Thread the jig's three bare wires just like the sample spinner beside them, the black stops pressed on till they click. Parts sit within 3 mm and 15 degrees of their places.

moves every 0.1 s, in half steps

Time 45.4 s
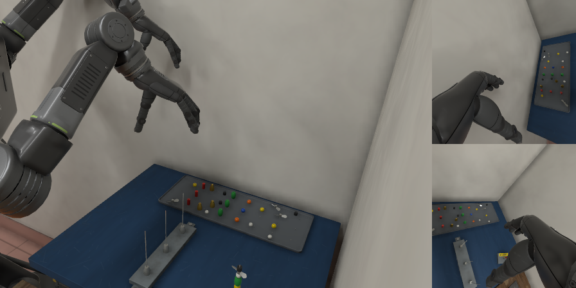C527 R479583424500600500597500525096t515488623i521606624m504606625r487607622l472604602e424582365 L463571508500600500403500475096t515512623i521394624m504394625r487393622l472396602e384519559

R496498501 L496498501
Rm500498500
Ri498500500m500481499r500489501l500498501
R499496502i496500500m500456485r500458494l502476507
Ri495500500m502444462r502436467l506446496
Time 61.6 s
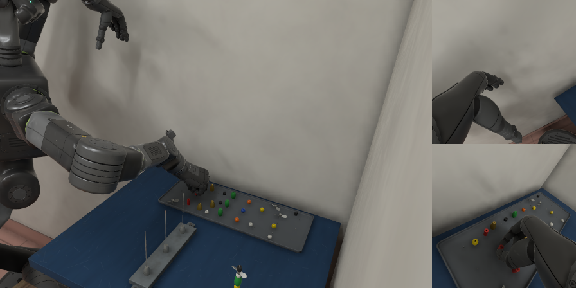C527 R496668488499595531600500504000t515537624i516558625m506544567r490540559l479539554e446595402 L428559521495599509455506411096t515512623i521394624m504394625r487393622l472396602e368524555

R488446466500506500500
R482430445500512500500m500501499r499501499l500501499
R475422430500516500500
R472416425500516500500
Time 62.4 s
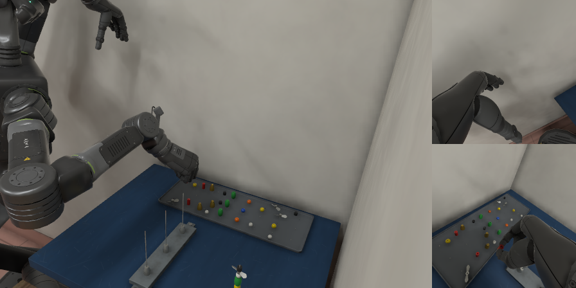C527 R488641464504595531599500487000t515537624i516558625m506545564r490541557l478541552e420603384 L427559521495599509455506411096t515512623i521394624m504394625r487393622l472396602e368524555

R469438409501520502500
R469448403501520502500
R466462397498522501500e414540485
R465476396498522501500e414542492
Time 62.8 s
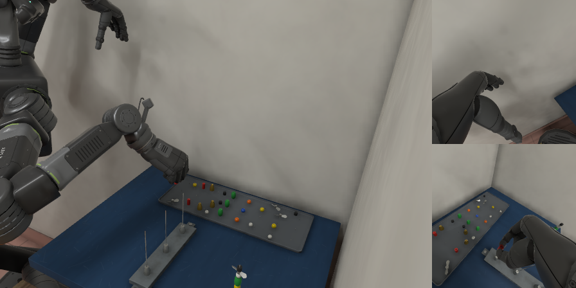C527 R483630446508595531597500474000t515537624i516558625m506545564r490541557l478541552e404610380 L427559521495599509455506411096t515512623i521394624m504394625r487393622l472396602e368524555

R465488394498524501500e412542497
R466492391498524501500e411536501
R464494392498524501500e412530505
R464496392501524502500e419526509
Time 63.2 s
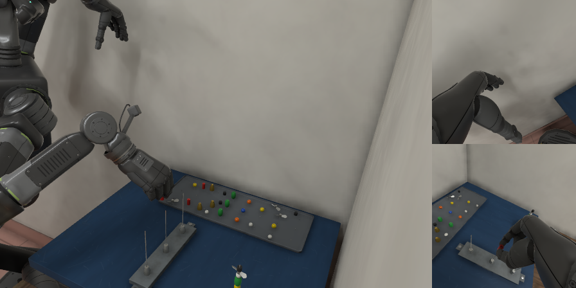C527 R475627422514595528590499457000t515537624i516558625m506545564r490541557l478541552e387618380 L427558521495599509455506411096t515512623i521394624m504394625r487393622l472396602e368524555

R467502401501522502500e431524512
R473510414498518501500e444522514
R483516441498514501500
R491524469
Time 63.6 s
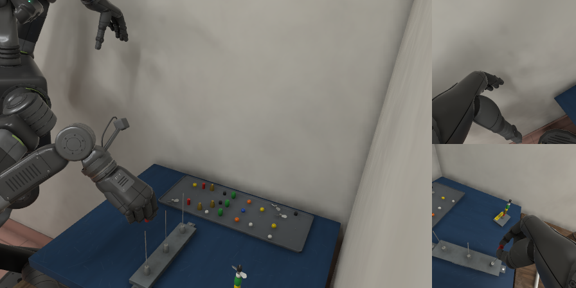C527 R469629404517595526584500446000t515537624i516558625m506545564r490541557l478541552e375622383 L427559521495599509455506411096t515512623i521394624m504394625r487393622l472396602e368524555

R497522490
hold
hold
hold
hold
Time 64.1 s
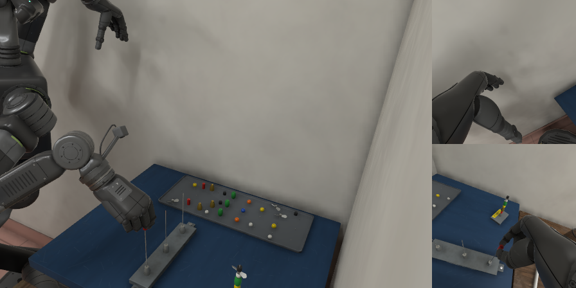C527 R469632402517595526584500445000t515537624i516558625m506545564r490541557l478541552e373623383 L427559521495599509455506411096t515512623i521394624m504394625r487393622l472396602e368524555

hold
R501498504
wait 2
R501500504
R499500504
R499502504
R499504504
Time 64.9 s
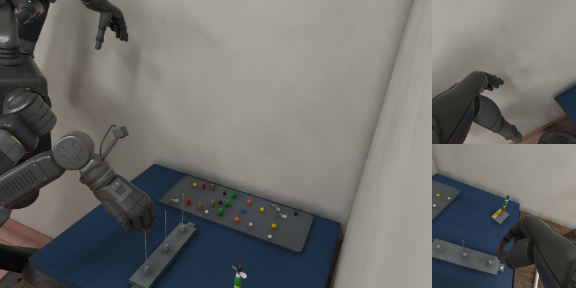C527 R469633403517595526584500445000t515537624i516558625m506545564r490541557l478541552e372623383 L427559521495599509455506411096t515512623i521394624m504394625r487393622l472396602e368524555

R501508504
R501510502
R501512502
R501518502
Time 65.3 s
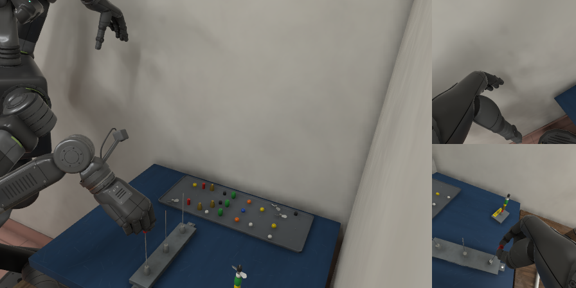C527 R469635403517595526584500445000t515537624i516558625m506545564r490541557l478541552e371623384 L427559521495599509455506411096t515512623i521394624m504394625r487393622l472396602e368524555

R501530504e488516508
R501544502e482522511
R501562502e480526516
R501576502
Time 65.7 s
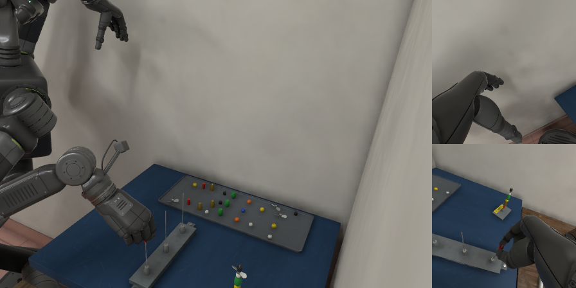C527 R469643403517595526584500445000t515537624i516557625m506545564r490541557l478541552e369626386 L427559521495599509455506411096t515512623i521394624m504394625r487393622l472396602e368524555

R501588502e467500510
R501590502e469480501
R501566502e479468494
R501536502e490478495
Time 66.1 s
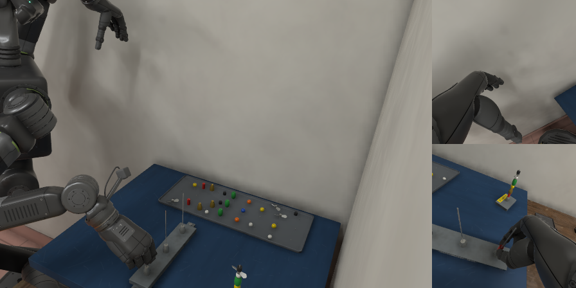C527 R469660403517595526584501445000t515537624i516557625m506545564r490541557l478541552e363624386 L427559521495599509455506411096t515512623i521394624m504394625r487393622l472396602e368524555

Re497488497
hold
R501498504
hold
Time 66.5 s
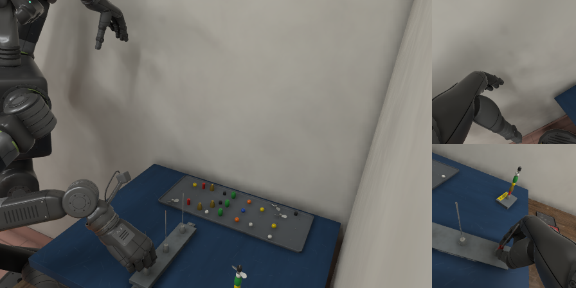C527 R469662403517595526584500445000t515537624i516557625m506545564r490541557l478541552e363623386 L427559521495599509455506411096t515512623i521394624m504394625r487393622l472396602e368524555

hold
R501496502t501503499i500497499e499488496
R501494502t500499500i500499500e500480494
R501494502i500501500e502472491
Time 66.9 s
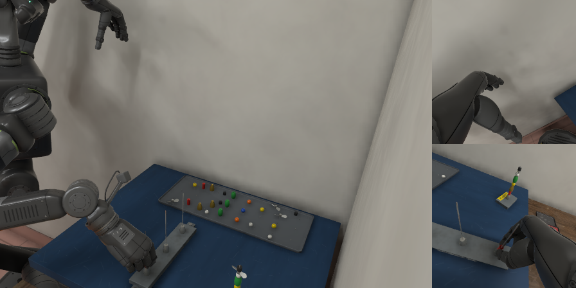C527 R469661403517595526584500445000t515536624i516558625m506545564r490541557l478541552e363621385 L427559521495599509455506411096t515512623i521394624m504394625r487393622l472396602e368524555

R501492502t500499500i500502500e500474492
R501482502t500498500i500503500e503462489
R501466504t500497500i500503500e502452487 Le501502496
R501446504t500493500i499506500m500500502r500500502l500499502
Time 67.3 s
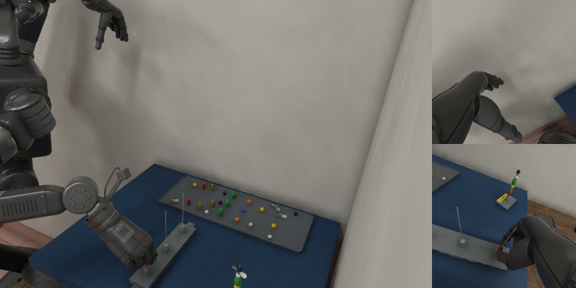C527 R469659403517595526584500445003t515535624i516560625m506545564r490541557l478541552e363614383 L427559521495599509455506411096t515512623i521394624m504394625r487393622l472396602e368524555

R501428504m500497504r500500504l500499504
R501406504t500495500m500498505r500499503l500499503e506466492
R500390506i499502500m500500503r501498504l501498503e512466492
R501394512m500500502r500498503l501499503e516472491
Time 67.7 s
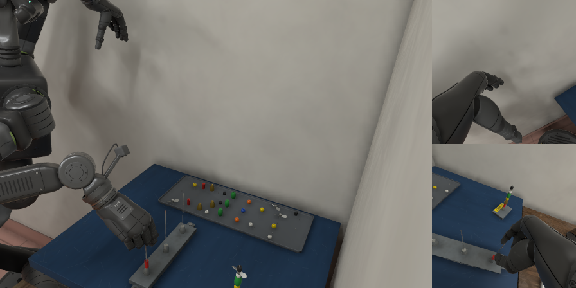C527 R469641403517595526583500445011t515528624i515566625m506543569r490540561l478540556e365606382 L427559521495599509455506411096t515512623i521394624m504394625r487393622l472396602e368524555

R507410523498496501500m500500502r500499503l501499503e528476490
R518442553500490500500m500500502r500500502
R527472584500482500500m500500502l500500502
R532494607500478500500m500500502r500501501
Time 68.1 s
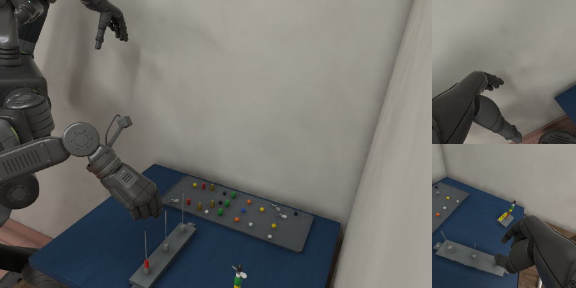C527 R471629412515595527587500450012t515528624i515567625m507543571r490539564l479539559e373602379 L427559521495599509455506411096t515512623i521394624m504394625r487393622l472396602e368524555

R534498615500476500500m500500502r500501501e586490489
R536498617500476500500m500500502r500501501e598492492
R540500615500478500500e605490496
R538504614500478500500m500501502e610486507
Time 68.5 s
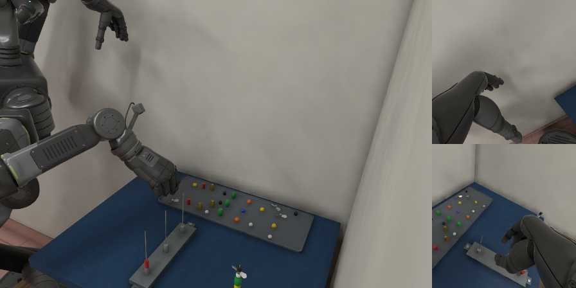C527 R478629434511595529593500464012t515528624i515567625m507542573r490540566l479539560e392600378 L427558521495599509455506411096t515512623i521394624m504394625r487393622l472396602e368524555

R534512615500478500500e611488515
R529528612500478500500
R527544607499480498500
R523566593500482500500
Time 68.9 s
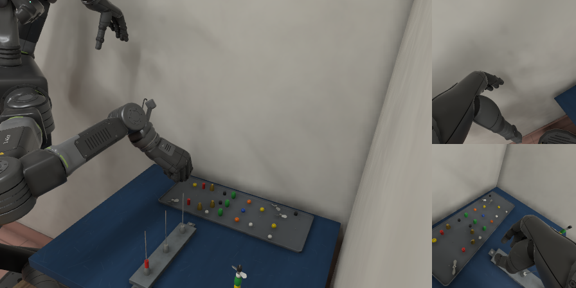C527 R483633453507595529597500477012t515528624i515566625m507543574r490540566l479539560e412597381 L427559521495599509455506411096t515512623i521394624m504394625r487393622l472396602e368524555

R522580581500484500500
R521592571500486500500
R519596565499486498500
R516586556499488498500
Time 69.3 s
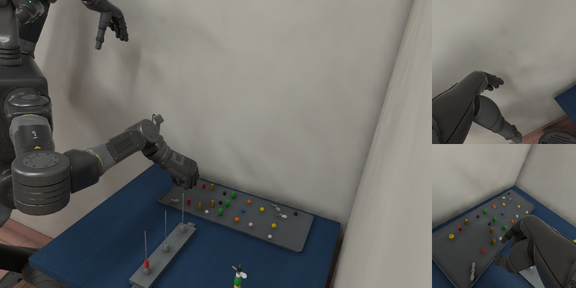C527 R488651470503595530599500488012t515528624i515566625m507543574r490540566l479539560e428596387 L428559521495599509455506411096t515512623i521394624m504394625r487393622l472396602e368524555

R512574547500490500500
R508554533
R506540519
R502520508499498498500
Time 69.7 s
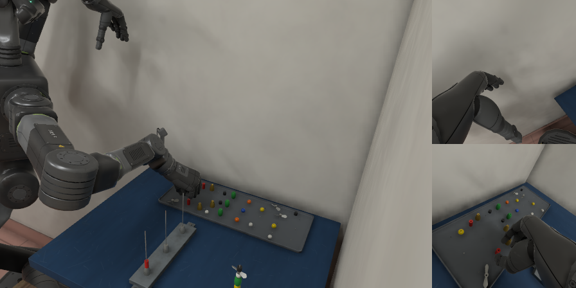C527 R490663476502595530600500493012t515528624i515566625m507543574r490540566l479539560e436598393 L428559521495599509455506411096t515512623i521394624m504394625r487393622l472396602e368524555

hold
hold
hold
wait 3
R498498501
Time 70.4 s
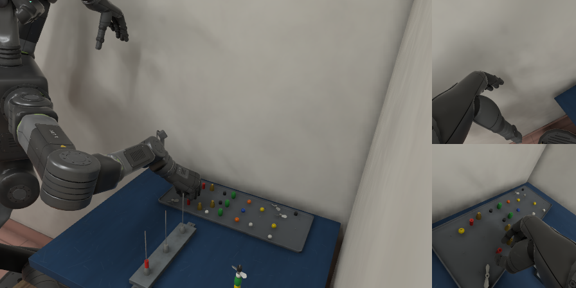C527 R490665477502595530600500494012t515528624i515566625m507543574r490540566l479539560e436598393 L428559521495599509455506411096t515512623i521394624m504394625r487393622l472396602e368524555

hold
hold
hold
R502502501502502499500
R502506499502502501500t501505499i501496499m499500499r500500499l500500499
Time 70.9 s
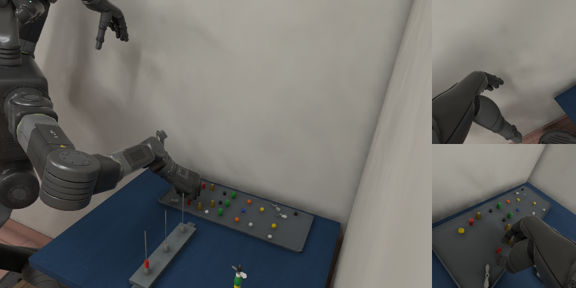C527 R490665477502595530600500494012t515528624i515566625m507543574r490540566l479539560e436598393 L428559521495599509455506411096t515512623i521394624m504394625r487393622l472396602e368524555

R502516499t500501500i500499500m499500500r500500501l501500500
R500522500t500502500i500499500r500500501
R499522502t500504499i500496499m500500499r500500499l500501499
R499516502t500500501i500500501m500500501r499500500l500501500
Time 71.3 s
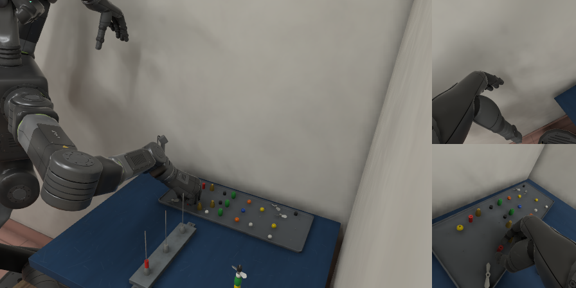C527 R490669476502595531600501493008t515530624i515564625m506543574r490540566l479539559e437599393 L428559521495599509455506411096t515512623i521394624m504394625r487393622l472396602e368524555

R501508502t500501500i500499500m501500500
R501502502t500504499i500496499m500500499r500500499l500500499
Rt500499500i499500500m500500501r501500500l500499500
Ri500501501m500500501
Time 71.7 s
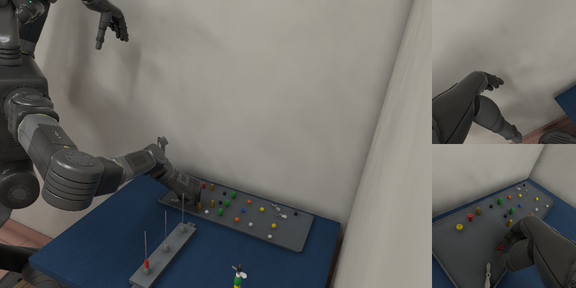C527 R490670476502595531600500493005t515532624i515563625m506543574r490540565l479539559e437599394 L428559521495599509455506411096t515512623i521394624m504394625r487393622l472396602e368524555

Rr500500501
Rt500503500i501496500
Ri500494500
Rt500504500i500494500
